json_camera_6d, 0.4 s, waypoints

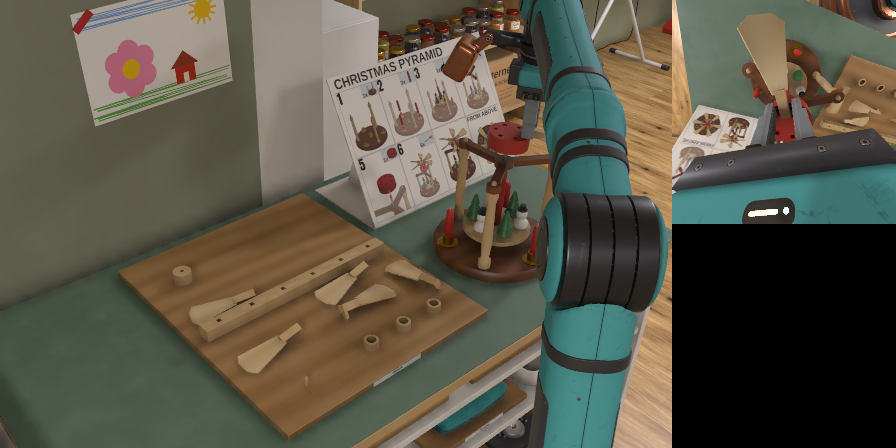R 329 -164 1336, -1 84 54, -36 51 -79, 23. Camera 848, 0 -84 -55
{"arm": {"position": [0.329, -0.164, 1.336], "rotation": [0.935, 0.198, -0.295, -0.356, 0.507, -0.785], "gripper": 0.023}}

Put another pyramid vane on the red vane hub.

{"arm": {"position": [0.328, -0.175, 1.328], "rotation": [0.936, 0.197, -0.291, -0.351, 0.511, -0.784], "gripper": 0.023}}
